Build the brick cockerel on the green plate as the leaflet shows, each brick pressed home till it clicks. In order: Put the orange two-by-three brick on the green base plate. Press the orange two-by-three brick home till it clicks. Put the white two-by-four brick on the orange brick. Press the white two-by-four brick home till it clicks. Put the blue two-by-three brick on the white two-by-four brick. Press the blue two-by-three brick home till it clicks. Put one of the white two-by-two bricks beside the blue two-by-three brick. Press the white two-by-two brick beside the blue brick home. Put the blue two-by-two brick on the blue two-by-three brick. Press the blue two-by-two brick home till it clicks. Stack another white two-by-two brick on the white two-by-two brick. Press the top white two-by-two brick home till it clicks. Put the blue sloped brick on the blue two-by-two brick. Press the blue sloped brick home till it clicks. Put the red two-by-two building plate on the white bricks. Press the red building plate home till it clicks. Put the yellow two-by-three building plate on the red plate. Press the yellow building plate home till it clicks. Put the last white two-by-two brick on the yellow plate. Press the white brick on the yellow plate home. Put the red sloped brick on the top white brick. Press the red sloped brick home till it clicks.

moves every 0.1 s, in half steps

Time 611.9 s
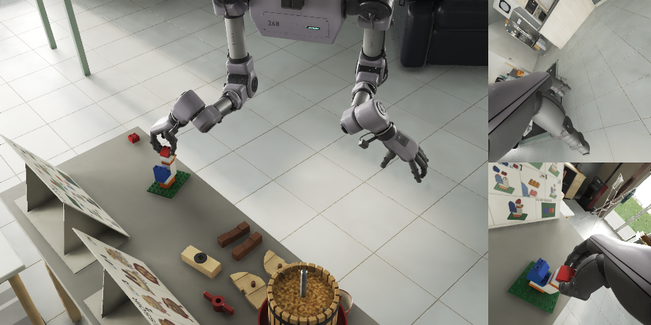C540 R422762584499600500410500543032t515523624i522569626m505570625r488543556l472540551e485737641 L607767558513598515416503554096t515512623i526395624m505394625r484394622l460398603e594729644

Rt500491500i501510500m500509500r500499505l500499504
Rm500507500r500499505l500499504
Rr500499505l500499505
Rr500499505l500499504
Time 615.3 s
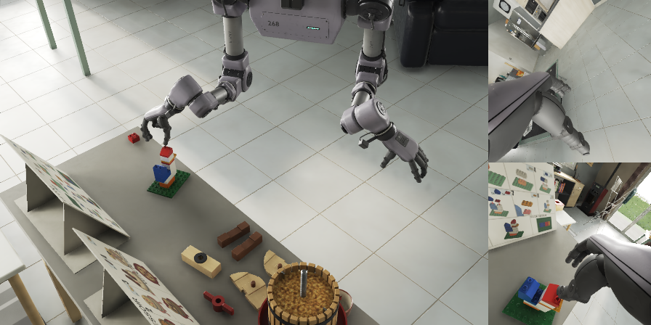C540 R416753590491599486409497541053t515513624i524581626m505582625r489540566l473537560e480737652 L607767558513598515416503554096t515512623i526395624m505394625r484394622l460398603e594729644

R506466553492500509500t500488500i501510500m500510500
R506466576486500515500m500506500
R507470581485500517500t500497500
R507474574485500517500
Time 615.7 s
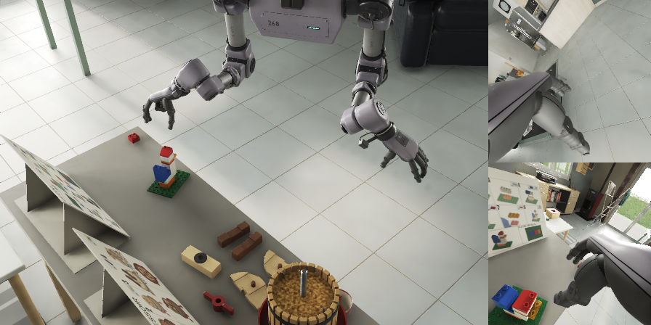C540 R417746604481596478409491541070t515504624i524589626m505589625r489540566l473537560e483733670 L607767558513598515416503554096t515512623i526395624m505394625r484394622l460398603e594729644

R504482551490500513500
R502490536
R500496519498500503500
R501498510
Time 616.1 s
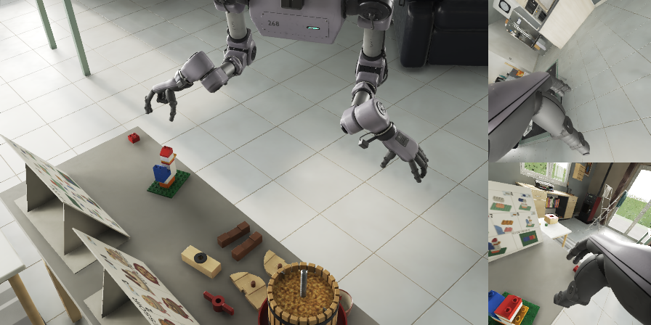C540 R417744611476594474410488541070t515504624i524589626m505589625r489540566l473537560e484728683 L607767558513598515416503554096t515512623i526395624m505394625r484394622l460398603e594729644

hold
hold
hold
hold
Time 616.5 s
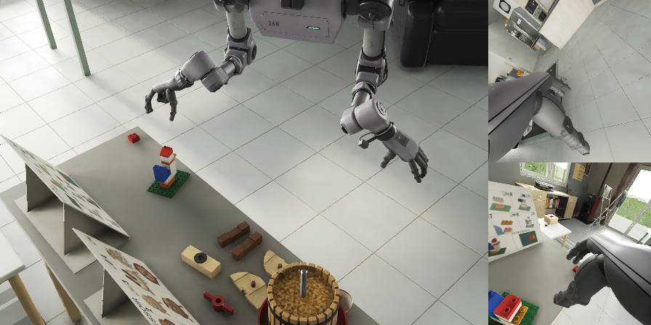C540 R417744611476594474410488542070t515504624i524589626m505589625r489540566l473537560e484728684 L607767558513598515416503554096t515512623i526395624m505394625r484394622l460398603e594729644

hold
hold
hold
hold
